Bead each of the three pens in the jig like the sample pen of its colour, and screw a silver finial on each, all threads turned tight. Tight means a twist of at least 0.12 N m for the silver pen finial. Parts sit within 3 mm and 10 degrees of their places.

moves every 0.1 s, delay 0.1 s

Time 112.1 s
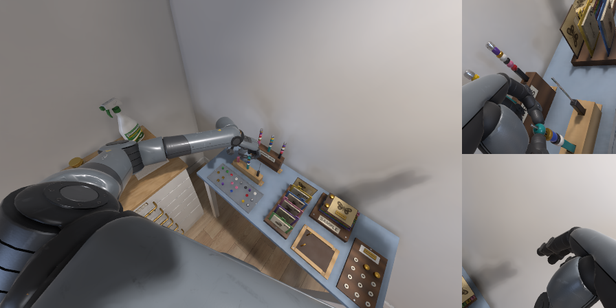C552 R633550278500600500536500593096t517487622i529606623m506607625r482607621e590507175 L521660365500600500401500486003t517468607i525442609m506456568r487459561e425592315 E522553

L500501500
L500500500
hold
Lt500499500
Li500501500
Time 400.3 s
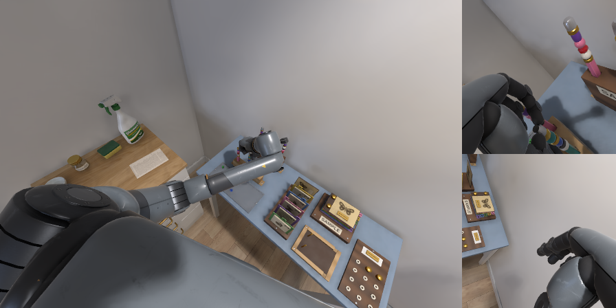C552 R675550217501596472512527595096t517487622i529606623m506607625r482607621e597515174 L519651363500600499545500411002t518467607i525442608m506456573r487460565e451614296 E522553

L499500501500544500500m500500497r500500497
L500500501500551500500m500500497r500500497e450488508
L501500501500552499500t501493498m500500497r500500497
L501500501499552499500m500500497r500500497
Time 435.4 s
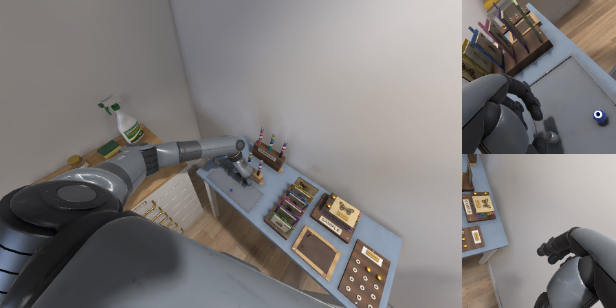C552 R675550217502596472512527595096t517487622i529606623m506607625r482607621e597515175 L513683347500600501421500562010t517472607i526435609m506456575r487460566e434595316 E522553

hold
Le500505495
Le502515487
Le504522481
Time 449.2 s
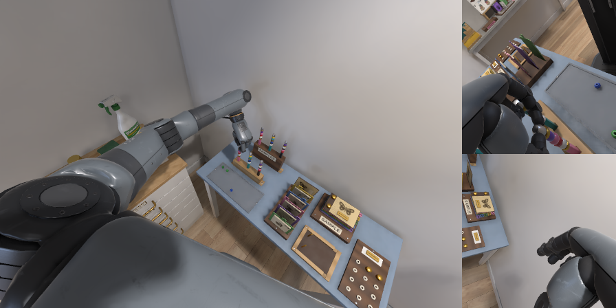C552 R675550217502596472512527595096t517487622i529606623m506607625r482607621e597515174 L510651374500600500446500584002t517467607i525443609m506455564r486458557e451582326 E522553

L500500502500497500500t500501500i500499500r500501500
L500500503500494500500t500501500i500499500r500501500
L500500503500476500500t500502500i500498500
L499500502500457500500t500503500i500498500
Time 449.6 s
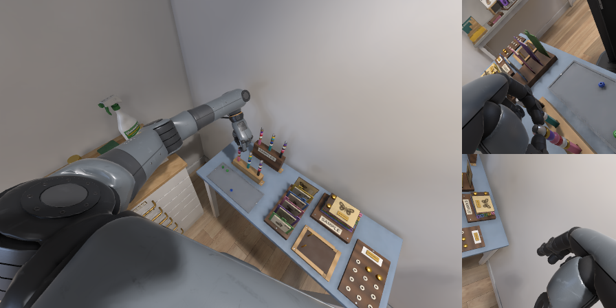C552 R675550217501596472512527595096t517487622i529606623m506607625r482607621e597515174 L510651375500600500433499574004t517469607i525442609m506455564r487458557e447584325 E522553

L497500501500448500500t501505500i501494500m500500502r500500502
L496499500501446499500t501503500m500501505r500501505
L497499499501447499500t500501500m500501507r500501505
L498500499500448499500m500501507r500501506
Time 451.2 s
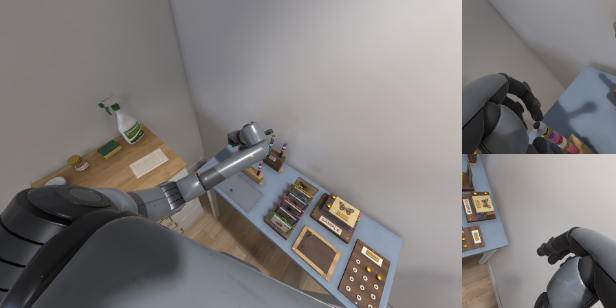C552 R675550217502596472512527595096t517487622i529606623m506607625r482607621e597515174 L508651374501600499560499420010t517472607i526436609m506457574r487460566e454615295 E522553

L499500499500497501500
hold
Lt500499500i500502500
L500500502t500495500i499505500
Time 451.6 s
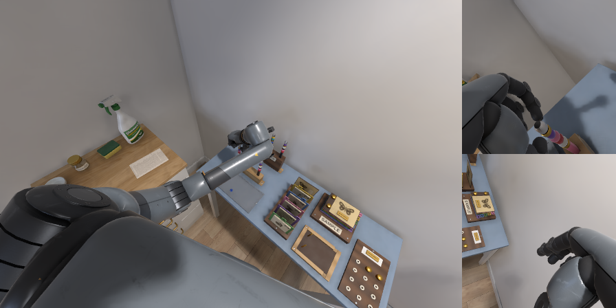C552 R675550217502596472512527595096t517487622i529606623m506607625r482607621e597515175 L508651374500600499563499422010t517472607i526436609m506457574r487460566e456614296 E522553

L500500504
Li499505500
Li499505500
Lt500501500i500503500
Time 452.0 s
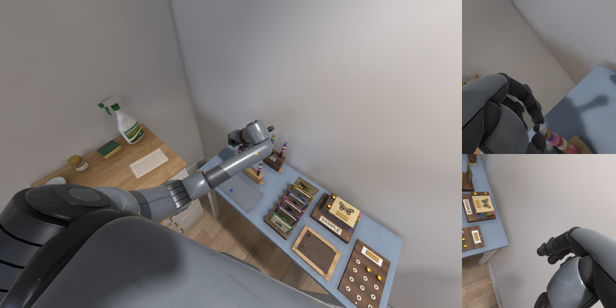C552 R675550217502596472512527595096t517487622i529606623m506607625r482607621e597515174 L508651375500600499562499422002t517468607i525442609m506457574r487460566e456614296 E522553

Lt501501499i500501498
L499500499500506500500t501497498i500503497m500500497r500500497e490500500
L498500497500515500500t501494497i500505496
L498500499500529500500i500505498m500500497r500500497
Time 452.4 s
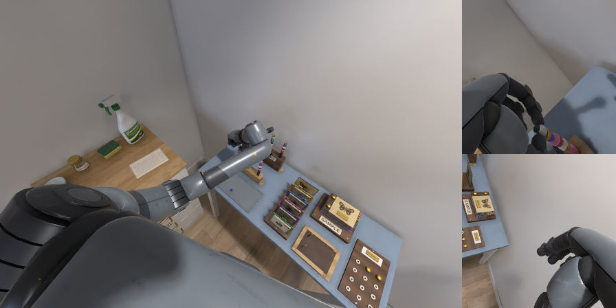C552 R675550217501596472512527595096t517487622i529606623m506607625r482607621e597515174 L507651374500600499554500416002t517468606i525443608m506457572r487460564e451614296 E522553

L499500500500543500500t501493498i500506498m500500497r500500497
L500500501500550500500m500500497r500500497e450493501
L501500502500552499500i500507497m500500497r500500497
L502500502500552499500t501493498m500500497r500500497
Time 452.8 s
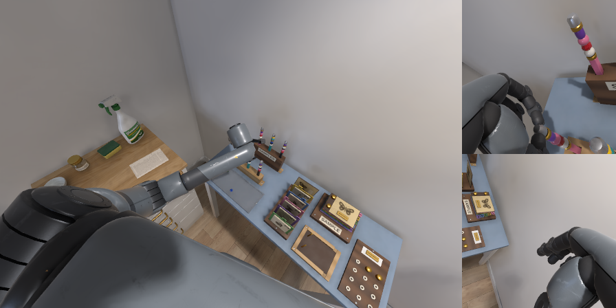C552 R675550217502596472512527595096t517487622i529606623m506607625r482607621e597515175 L508651375499600500487500401001t517467607i525444608m506457569r487460561e433612296 E522553

L502500501500552499500m500500497
L502500500499552500500m500500497r500499498
L502500500499552500500
L501500501499551499500
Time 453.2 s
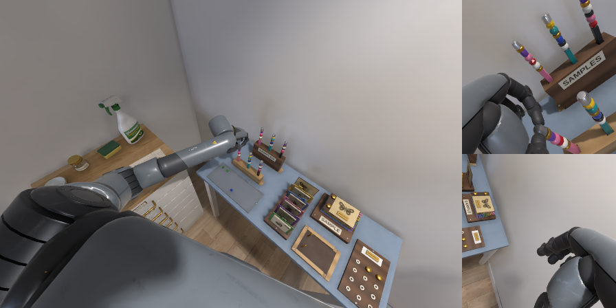C552 R675550217502596472512527596096t517487622i529606623m506607625r482607621e597515175 L509651375498600500421499438001t517468607i525444608m506457565r487459558e420600305 E522553

L501501501499550499500m500499499r500499499
L501501501499550500500
L502500500499551500500
L503500499499552500500
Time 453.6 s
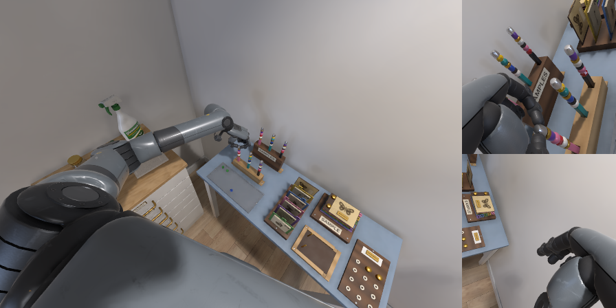C552 R675550217502596472512527595096t517487622i529606623m506607625r482607621e597515175 L509652375499600501400499509002t517467607i525444608m506456564r487458557e425589317 E522553

L502500498499553500500
L502500498499553500500
L501500498499552500500
L501499498499537501500
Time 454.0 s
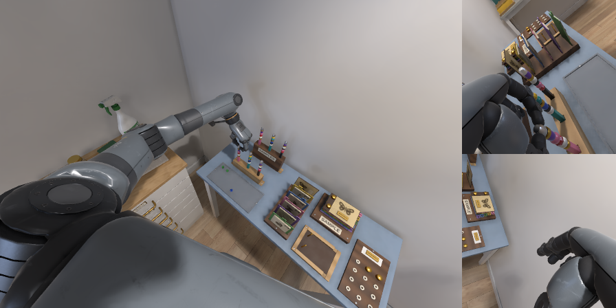C552 R675550217502596472512527595096t517487622i529606623m506607625r482607621e597515174 L510652374501600501435500576002t517467607i525444608m506456564r487458557e446583326 E522553

L501499498499516501500
hold
hold
L499500500
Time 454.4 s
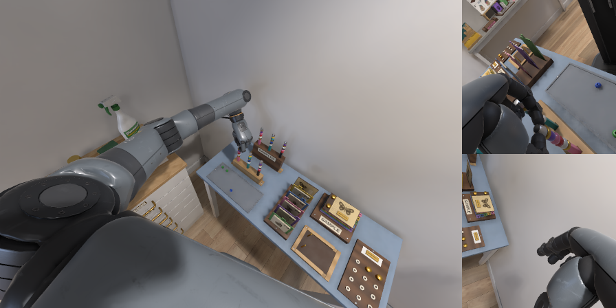C552 R675550217502596472512527595096t517487622i529606623m506607625r482607621e597515174 L510651374500600500446500584001t517467607i525444609m506456564r487458557e451582327 E522553

hold
hold
L500500500500499500500t501495498i500505498r500499500
L499500500500498500500t500499500i500501500r500499500
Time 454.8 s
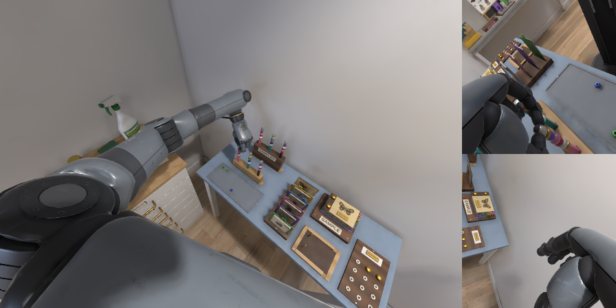C552 R675550217501596472512527595096t517487622i529606623m506607625r482607621e597515174 L510651374500600500446500584001t517467607i525444609m506456564r487458557e451582327 E522553

L499500502500498500500t500501500i500499500r500501500
L499500503500494500500t500502500i500498500r500501500
L500500503500476500500t500502500i500498500
L499501502500457500500t500503500i500498500
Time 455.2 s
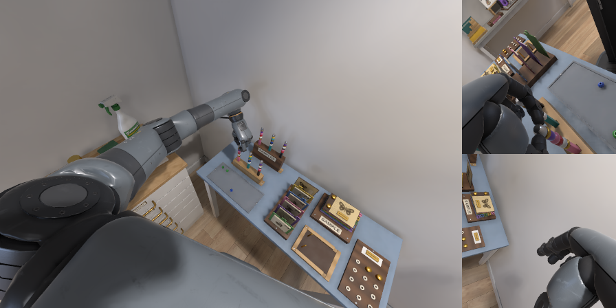C552 R675550217501596472512527595096t517487622i529606623m506607625r482607621e597515174 L510652375500600500432500574005t517469607i525441609m506456564r487458557e446583325 E522553

L497500501501448500500t500504500i500494500m500501503r500501502
L496499501501446499500t500502500m500500506r500501505e444512478
L497499500501446499500m500501507r500501505e452509477
L499500499500447499500m500500506r500501506e466519470
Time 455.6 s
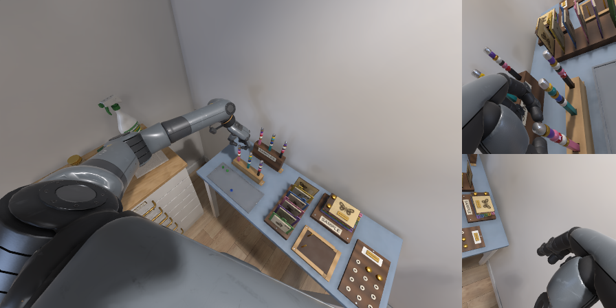C552 R675550217502596472512527595096t517487622i529606623m506607625r482607621e598515175 L509652375498600501400498504010t517472607i526436609m506456570r487459561e425589317 E522553

L500499499500448499500m500500505r500500505e480527467
L500499499501448499500
L500499498501447499500r500500502
L499499498501446499500
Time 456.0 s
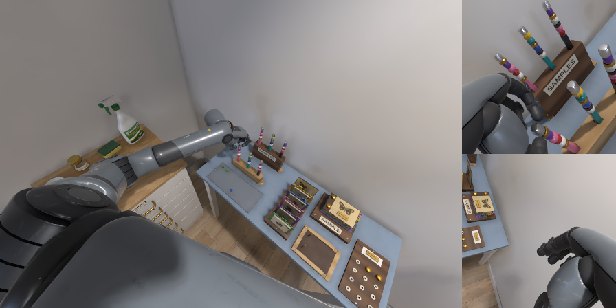C552 R675550217501596472512527595096t517487622i529606623m506607625r482607621e597515175 L508651375499600499426498433010t517472607i526435609m506456574r487460566e420601304 E522553

L499500499501446500500
L500500499501446500500
L501500499501446501500
L501500498501446501500
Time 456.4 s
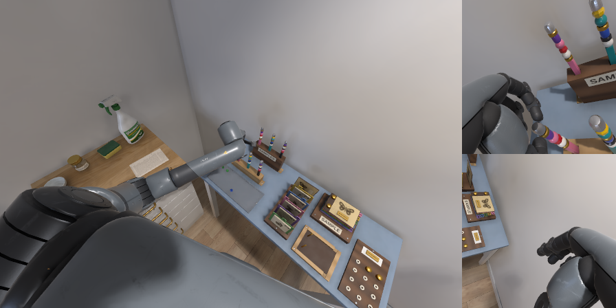C552 R675550217502596472512527595096t517487622i529606623m506607625r482607621e597515175 L508651374500600499496499400010t517472607i526435609m506456575r487460567e435613296 E522553

L500500499501445501500
L500500499500448501500e551499506
L501499499500466501500
L500499499
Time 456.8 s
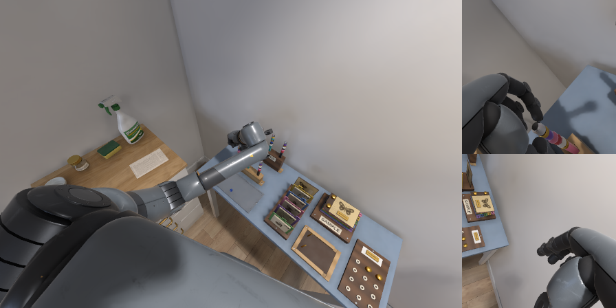C552 R675550217502596472512527595096t517487622i529606623m506607625r482607621e597515174 L508651374501600499561499420010t517472607i526435609m506456575r487460567e454614296 E522553

hold
hold
hold
hold
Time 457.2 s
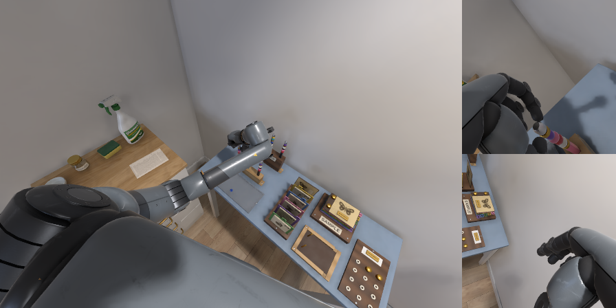C552 R675550217502596472512527595096t517487622i529606623m506607625r482607621e597515175 L508651374500600499562499422010t517472607i526435609m506456575r487460567e455614296 E522553

L500500502t500495500i499505500
L499500503500499500500
L498500502i499505499
Li499505499
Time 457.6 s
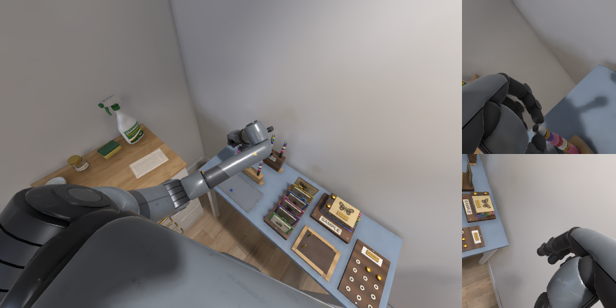C552 R675550217502596472512527595096t517487622i529606623m506607625r482607621e597515174 L507651374500600499563499422003t517468607i525440609m506456575r487460567e454614296 E522553

Li499505500
L500500500500502500500t501502499i500501499
L500500499500508500500t501498498i500503498m500500498r500500498
L500500498500517500500t502494497i500505496m500500497r500500497
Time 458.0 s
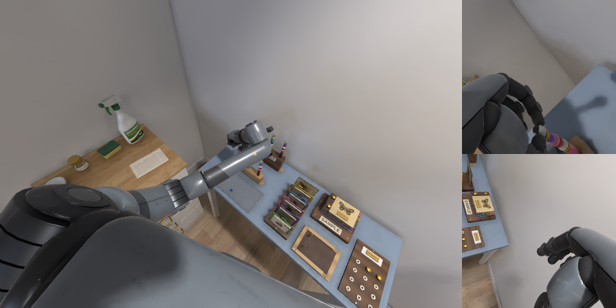C552 R675550217502596472512527595096t517487622i529606623m506607625r482607621e597515174 L507651374500600499559499419003t517469607i525443608m506456574r487460566e453614296 E522553

L500500500500532500500t501494498m500500497r500500497e465500500
L500500501500545500500t501493498i500506497m500500497r500500497
L500500501500551500500m500500497r500500497
L501500501500552500500m500500497r500500497e453485505
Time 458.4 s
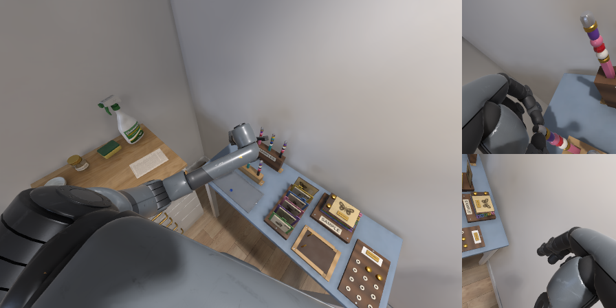C552 R675550217501596472512527595096t517487622i529606623m506607625r482607621e597515175 L508651374499600499503499400001t518467607i525443608m506456570r487460562e436613296 E522553

L501500502500552500500i499507497m500500497r500500497
L502500502500552499500m500500497r500500497
L502500501499552499500
L502500500499552499500m500500497r500499498
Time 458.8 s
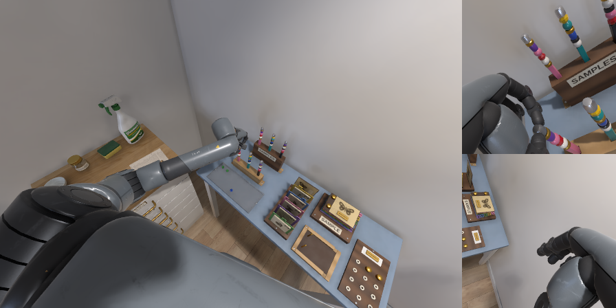C552 R675550217502596472512527595096t517487622i529606623m506607625r482607621e597515175 L508652375498600500432499427001t517467607i525443608m506456566r487460558e421602303 E522553

L501500501499551499500
L501500501499549500500
L501500500499550500500m500499499r500498499
L502500499499552500500
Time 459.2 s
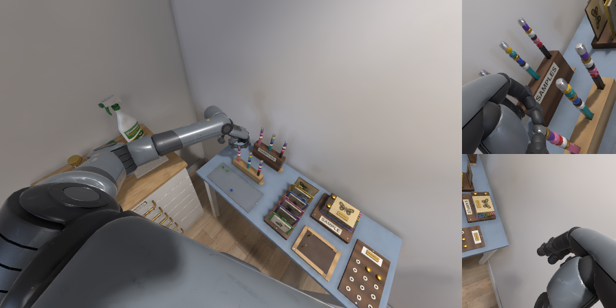C552 R675550217502596472512527595096t517487622i529606623m506607625r482607621e597515175 L509652375499600501400499493002t517467607i525443608m506456564r487458557e422589315 E522553

L503500499499553500500
L502499498499552500500
L501500498499552500500
L501499498499550500500
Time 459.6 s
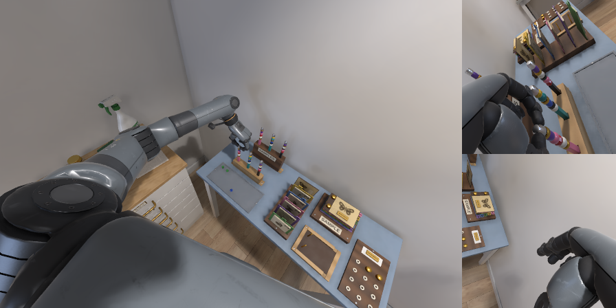C552 R675550217502596472512527595096t517487622i529606623m506607625r482607621e597515174 L510652374500600501424499565002t517467607i525444609m506455563r486457556e441584325 E522553

L501499498499533501500
L501499499499513501500
L499499499
hold
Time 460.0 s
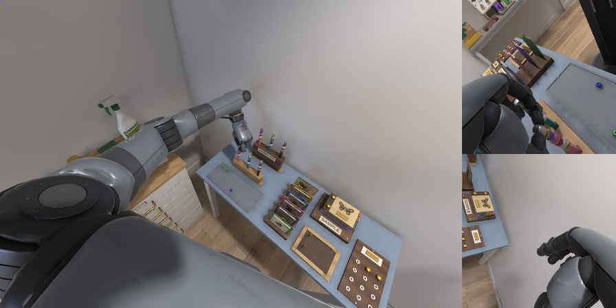C552 R675550217501596472512527595096t517487622i529606623m506607625r482607621e597515174 L510652374500600500446500584002t517467607i525444609m506455563r486457556e451581327 E522553

hold
hold
hold
Lt500496499i500504498
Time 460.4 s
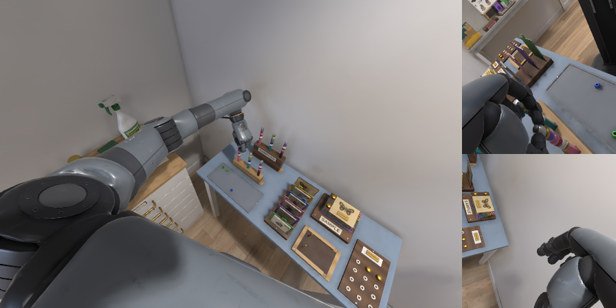C552 R675550217502596472512527595096t517487622i529606623m506607625r482607621e597515174 L510651374500600500446500584002t517467607i525444609m506455563r486457556e451581327 E522553

L500500501501499500500t500499500i500501500
L500500502501497500500t500501500i500499500
L500500503500493500500t500502500i500498500
L500500503500476500500t500502500i500498500
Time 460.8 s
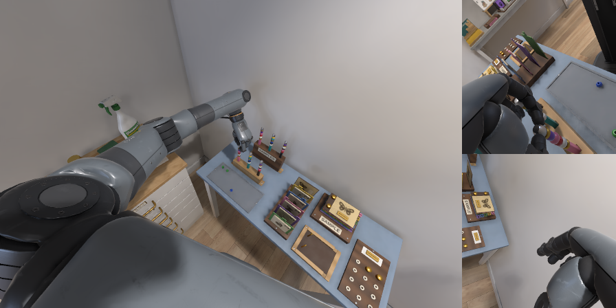C552 R675550217502596472512527595096t517487622i529606623m506607625r482607621e597515175 L510651374500600501442499581004t517469607i525442609m506455563r486457556e451582327 E522553

L499501502500457500500t500503500i500497500
L497500501500448499500t501504500i501494500m500501504r500501503
L497499500500447499500t500502500m500501507r500502506
L497499500501447499500m500501507r500503507e452507478
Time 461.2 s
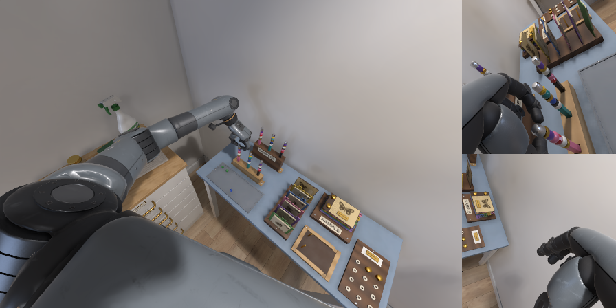C552 R675550217501596472512527595096t517487622i529606623m506607625r482607621e597515174 L509652375499600500403499524010t517473607i525436609m506456567r487458559e430588319 E522553

L499500499501448499500m500500506r500501506e464515473
L500500498500449499500m500500504r500500504e478525469
L500499498500449499500m500500503
L499499499501448499500
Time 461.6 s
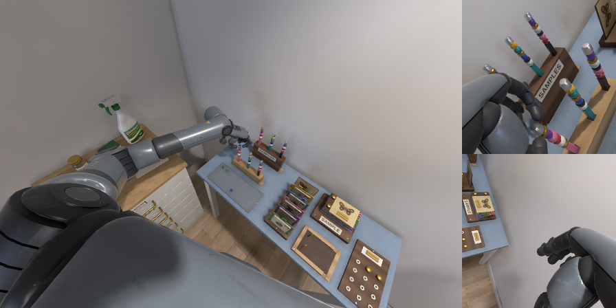C552 R675550217501596472512527595096t517487622i529606623m506607625r482607621e597515175 L508652375498600499413498450010t517472607i526435609m506457574r487460566e419596308 E522553

L499500498501447499500r500500501
L499500498501446500500
L500500499501446500500
L501500499501446501500
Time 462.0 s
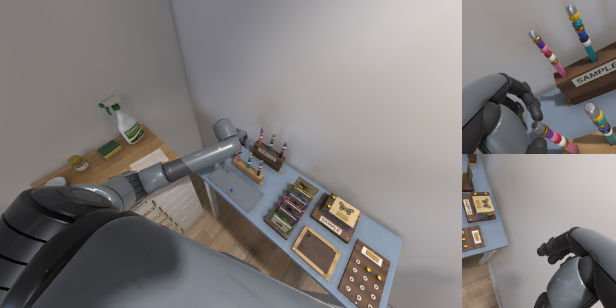C552 R675550217502596472512527595096t517487622i529606623m506607625r482607621e597515175 L508651375500600499475499403010t517472607i526435609m506457574r487460567e429610298 E522553

L501500498501445501500
L501499498501446501500
L500500499500448501500
L500500499500464501500
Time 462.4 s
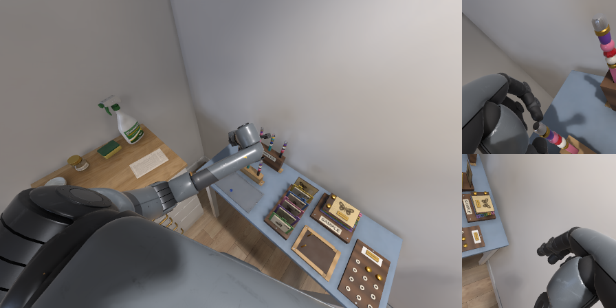C552 R675550217502596472512527595096t517487622i529606623m506607625r482607621e597515175 L508651374501600499551499414010t517472607i526435609m506457574r487460567e451615296 E522553

L500500499500485501500
hold
hold
hold
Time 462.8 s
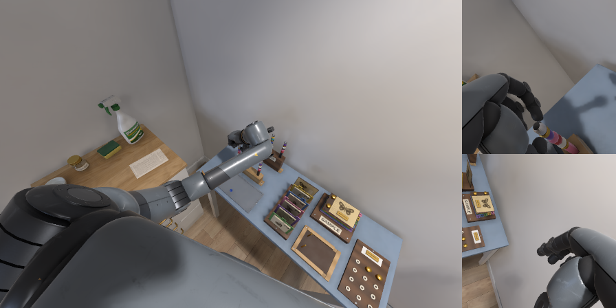C552 R675550217502596472512527595096t517487622i529606623m506607625r482607621e597515174 L508651374500600499562499422010t517472607i526435609m506457574r487460567e455614296 E522553

hold
L501500501t500496500i499505500
L500499503t500495500
Li499505499
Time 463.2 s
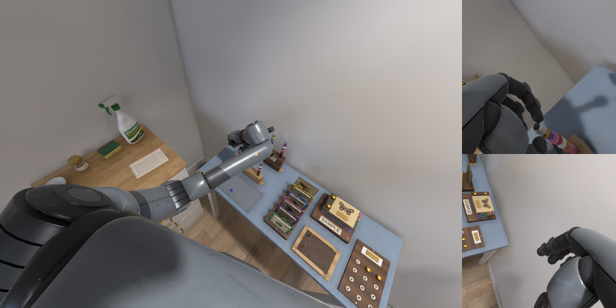C552 R675550217502596472512527595096t517487622i529606623m506607625r482607621e597515174 L508651374500600499562499422005t517469607i525439609m506457574r487460567e455614296 E522553

L499500501i499505499
Li499505500
L500500500500501500500t501502500i500501500
L499501498500507500500t501499498i500502498m500500499r500500499e489501501
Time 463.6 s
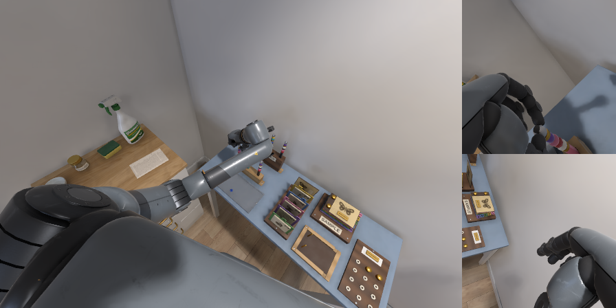C552 R675550217502596472512527595096t517487622i529606623m506607625r482607621e597515175 L508651375500600499562499421003t517469608i525443609m506457574r487460567e456614296 E522553

L498501497500517500500t501495497i500504496m500500497r500500497
L498500499500532500500t501494497i500505497
L499500501500545500500t501492498i500506498m500500497r500500497
L500500502500551500500t501493498m500500497r500500497e451491502
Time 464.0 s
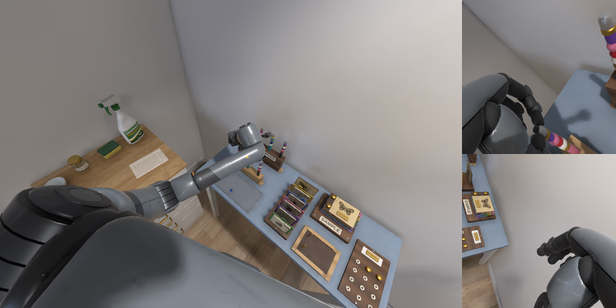C552 R675550217501596472512527595096t517487622i529606623m506607625r482607621e597515175 L507651374499600499522500402001t517468606i525444608m506457571r487460563e441614295 E522553

L501500501500552500500m500500497r500500497
L502501501500552499500t501493498i500507497m500500497r500500497
L502501502499552499500m500500497r500500497
L502500501499552500500
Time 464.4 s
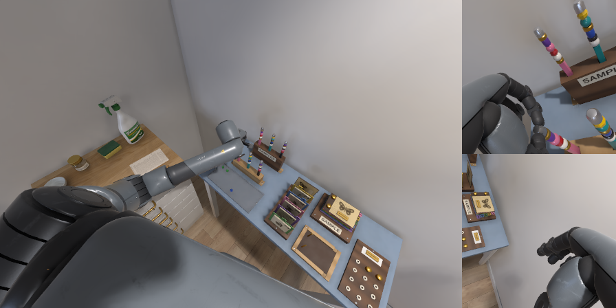C552 R675550217502596472512527595096t517487622i529606623m506607625r482607621e597515175 L508652375499600500447499415001t517467607i525444608m506456567r487459559e424606300 E522553

L502500501500551500500m500500497r500499498
L501501501499550499500
L501501501499550499500
L501501500499551500500m500499499r500499499
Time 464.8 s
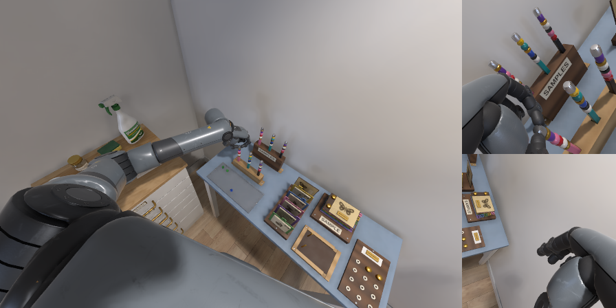C552 R675550217502596472512527596096t517487622i529606623m506607625r482607621e597515175 L509652375499600501403499475001t517467607i525444608m506456564r487459558e420592312 E522553

L502500499499552500500
L502500499499552500500
L502500499499552500500
L502501498499552500500
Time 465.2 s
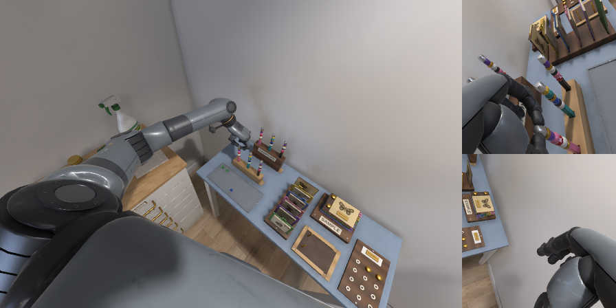C552 R675550217502596472512527595096t517487622i529606623m506607625r482607621e597515174 L509651375500600502413499549002t517467607i525444609m506455564r486458557e435586322 E522553

L502500497499550501500
L501500498499533501500
L501500499499513501500
hold
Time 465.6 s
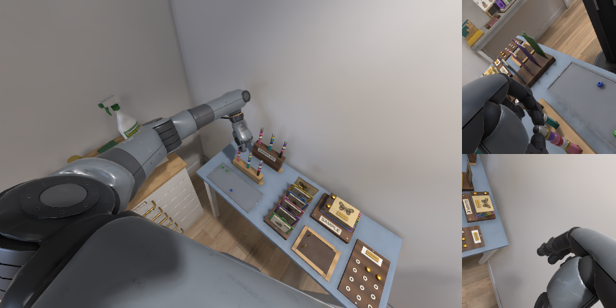C552 R675550217501596472512527595096t517487622i529606623m506607625r482607621e597515174 L510651374500600501446500584001t517467607i525444609m506455564r486458557e451582327 E522553

hold
L499500500500500500500
hold
hold
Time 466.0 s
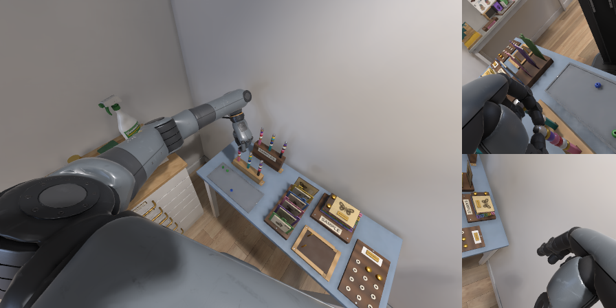C552 R675550217502596472512527595096t517487622i529606623m506607625r482607621e597515174 L510651374500600500446500584001t517467607i525444609m506455564r486458557e452582327 E522553

L500500500500499500500t501496499i500504498
L499500500500498500500t500499500i500501500
L499500502500498500500t500501500i500499500
L500500504500494500500t500502500i500498500
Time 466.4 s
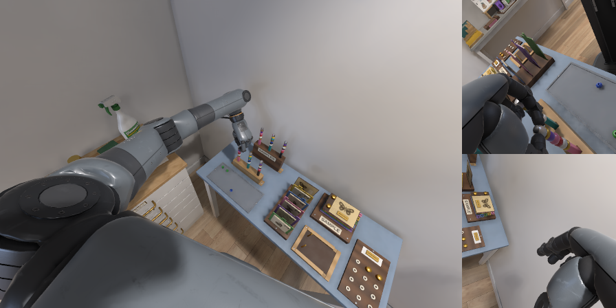C552 R675550217502596472512527595096t517487622i529606623m506607625r482607621e597515175 L510651374500600500444500583003t516468607i525443609m506455564r486458557e451582327 E522553

L500501503500476500500t500502500i500498500
L499501502500457500500t500503500i500497500
L497499501500448500500t501504500i501494500m500501504r500501503
L496498501501446499500t501502500m500501507r500502506e444512478
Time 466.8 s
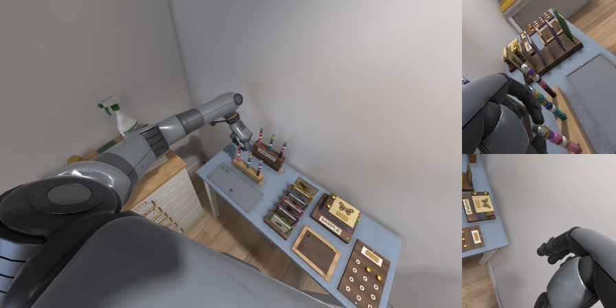C552 R675550217501596472512527595096t517487622i529606623m506607625r482607621e597515174 L509652375499600500410499543008t517472607i525439609m506456565r487458557e435587322 E522553

L497499500501447499500m500501507r500502506
L500500498500449499500m500500506r500501506e466518472
L501500498500449499500e479526469
L500499499501449499500m500499503r500500503
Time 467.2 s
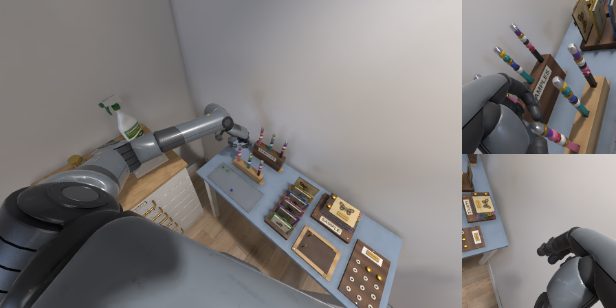C552 R675550217502596472512527595096t517487622i529606623m506607625r482607621e597515175 L509652375498600499406498467010t517472607i526435609m506457573r487460565e420594311 E522553

L500499499502448499500
L499499499501447499500
L499499499501446500500
L500500498501446500500
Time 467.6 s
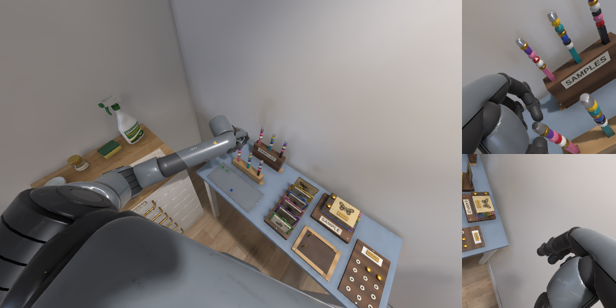C552 R675550217502596472512527595096t517487622i529606623m506607625r482607621e598515175 L508651375500600499456499410010t517472607i526435609m506456575r487460567e425607299 E522553

L501500498501445500500
L501500499501445501500
L501499499501446501500
L500499499500448501500e552500505
